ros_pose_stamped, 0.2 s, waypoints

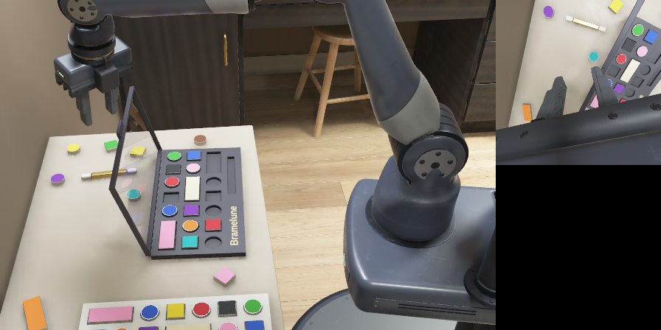R 608 42 213, 14 -12 -98, -64 -77 1, 37. Base. Camera 252 829 781, 10 -76 -64, -99 -13 -1
pose: {position: {x: 0.6080, y: 0.0417, z: 0.2134}, orientation: {x: 0.936, y: -0.340, z: 0.085, w: 0.034}}
gripper: {position: 0.0373}
base: {forward: 0.0000, left: 0.0000, turn_left: 0.000}

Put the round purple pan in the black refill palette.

pose: {position: {x: 0.6525, y: 0.0304, z: 0.1956}, orientation: {x: 0.955, y: -0.273, z: 0.108, w: 0.032}}
